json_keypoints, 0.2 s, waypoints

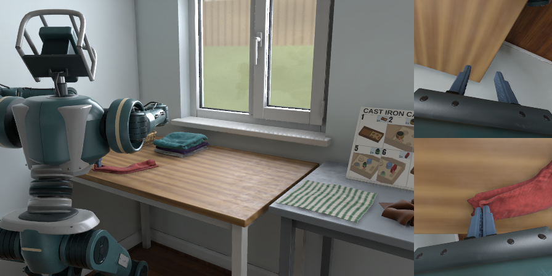R 386 81 785, 1 -1 -100, -19 -98 1, 3. L 431 254 885, 8 26 -96, -96 27 -1, 47. Base. Camera -1077 -688 1291, 95 18 -24, 18 -98 -1
{"right": {"points": [385.1, 82.7, 905.3, 388.2, 92.5, 785.2, 383.9, 69.7, 785.4]}, "left": {"points": [421.2, 223.5, 1000.6, 398.5, 263.2, 884.8, 462.9, 245.2, 885.2]}, "base": [0.0, 0.0, 0.000]}

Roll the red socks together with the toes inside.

{"right": {"points": [384.6, 75.8, 912.9, 387.9, 89.3, 793.3, 384.1, 69.7, 792.6]}, "left": {"points": [421.3, 223.5, 1000.7, 398.5, 263.2, 884.8, 462.9, 245.2, 885.3]}, "base": [0.1, -0.1, 0.000]}
